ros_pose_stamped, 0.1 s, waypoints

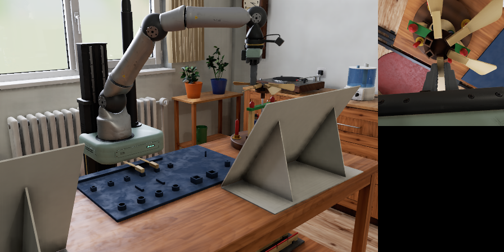R 532 324 245, -3 4 -100, 58 -82 -5, 11. Base. Camera 1387 -678 431, -75 61 -26, 63 77 -1
pose: {position: {x: 0.5323, y: 0.3235, z: 0.2452}, orientation: {x: -0.953, y: -0.302, z: 0.008, w: 0.024}}
gripper: {position: 0.0109}
base: {forward: 0.0000, left: 0.0000, turn_left: 0.000}

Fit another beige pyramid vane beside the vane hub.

pose: {position: {x: 0.5325, y: 0.3233, z: 0.2464}, orientation: {x: -0.954, y: -0.300, z: 0.010, w: 0.023}}
gripper: {position: 0.0000}
base: {forward: 0.0000, left: -0.0003, turn_left: 0.000}
